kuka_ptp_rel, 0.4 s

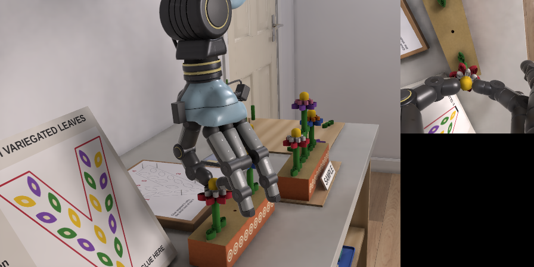R joints -40 65 38 64 -35 62 -83, 491 737 134, -6 1 -100, -94 33 6, 16, tips 0 -22 157, 30 94 176, 0 17 160, -30 95 177. Torso joints 579. Camera 167 1375 442, 46 -84 -29, -89 -46 -7

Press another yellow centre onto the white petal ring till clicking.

PTP_REL {A1 0.08, A2 -0.85, A3 -0.07, A4 0.32, A5 0.53, A6 0.31, A7 1.33}
GRIP(30.4)
SET_thumb({thumb_x 0.0, thumb_y -7.1, thumb_z 0.2})
SET_index({index_x 0.0, index_y 20.1, index_z -11.0})
SET_middle({middle_x 0.0, middle_y 8.3, middle_z 0.3})
SET_ring({ring_x 0.0, ring_y 18.6, ring_z -10.3})
